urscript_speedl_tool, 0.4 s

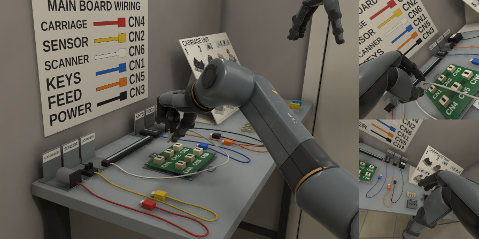R 325 68 876, 0 100 0, -65 0 76, 96, tips 17 -13 122, 29 106 124, 6 107 125, -18 107 121. L -6 275 756, -18 94 29, 62 34 -70, 1, tips 10 -34 123, 24 -57 125, 6 -45 64, -13 -42 57. Base. Camera 378, 1 31 95, 100 -3 0

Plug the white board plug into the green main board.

speedl(in_tool([0.000, 0.000, 0.000, 0.00, 0.00, 0.00]), a=5) # right
rq_move(0) # right
set_thumb([0.000, 0.000, 0.000]) # right
set_index([0.000, 0.000, 0.000]) # right
set_middle([0.000, 0.000, 0.000]) # right
set_ring([0.000, 0.000, 0.000]) # right
speedl(in_tool([0.088, -0.018, 0.002, -0.32, 0.62, -1.13]), a=5) # left
rq_move(255) # left
set_thumb([0.000, 0.000, 0.000]) # left
set_index([0.000, 0.000, 0.000]) # left
set_middle([0.000, 0.000, 0.000]) # left
set_ring([0.000, 0.000, 0.000]) # left
set_base([0.000, 0.000, 0.000])
